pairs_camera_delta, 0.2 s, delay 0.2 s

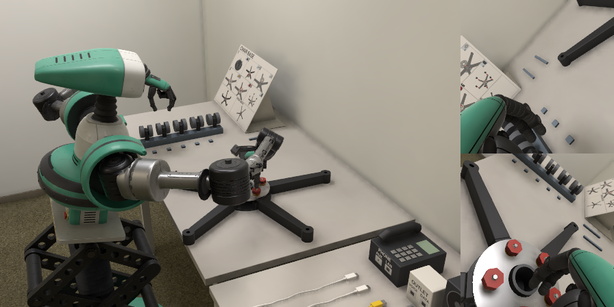R 75 88 1693, 3 88 47, -32 -44 84, 39, tips 15 20 124, 24 74 125, 6 74 125, -10 40 66, -22 39 60. L -266 -179 2029, 3 88 47, -99 8 -9, 38, tips 15 -20 124, 24 -74 126, 6 -73 126, -10 -40 66, -22 -39 60. Base. Camera 954, -3 -89 -46

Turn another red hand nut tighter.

R: position x=+12 y=+22 z=+9 rotation rx=-0.2 ry=+1.7 rz=+0.5 grip=-1 thumb thumb_x=+0 thumb_y=+0 thumb_z=+0 index index_x=+1 index_y=-1 index_z=+0 middle middle_x=+0 middle_y=+0 middle_z=+0 ring ring_x=+0 ring_y=+0 ring_z=+0 little little_x=+1 little_y=+0 little_z=-1 | L: position x=+0 y=+0 z=+0 grip=-1 thumb thumb_x=+1 thumb_y=+1 thumb_z=+0 index index_x=+0 index_y=+0 index_z=+0 ring ring_x=+0 ring_y=+0 ring_z=+0 little little_x=+0 little_y=+0 little_z=+0 | base forward=+0 left=+0 turn_left=+0.0
